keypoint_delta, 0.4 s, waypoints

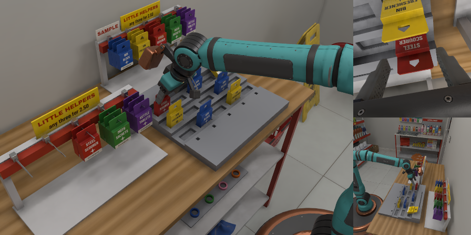R -13 720 894, -30 91 29, -69 0 -72, 69. Camera 854, 1 68 74, 100 -2 0

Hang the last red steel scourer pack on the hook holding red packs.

R485545514
